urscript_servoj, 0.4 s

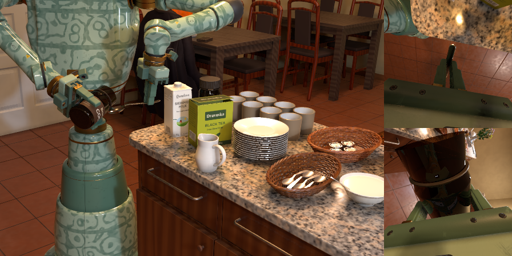R joints 90 -3 -130 72 -42 -22 -101, 539 173 1088, 45 81 -37, 32 23 92, 72. L joints 74 72 -88 123 112 -91 29, 332 291 1068, -7 -14 -99, 75 65 -15, 9. Torso joints 486. Camera 1774 534 1533, -93 -7 -36, -8 100 2
servoj([1.5682, -0.0447, -2.2609, 1.2533, -0.7255, -0.3774, -1.7617]) # right
rq_move(88) # right
servoj([1.2881, 1.2502, -1.5355, 2.1512, 1.9627, -1.5940, 0.5100]) # left
rq_move(234) # left
set_torso([0.486])

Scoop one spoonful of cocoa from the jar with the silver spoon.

servoj([1.4798, -0.1093, -2.2120, 1.0257, -0.7850, -0.3349, -2.0348]) # right
rq_move(109) # right
servoj([1.3498, 1.2073, -1.5556, 2.2232, 1.9207, -1.5979, 1.0740]) # left
rq_move(254) # left
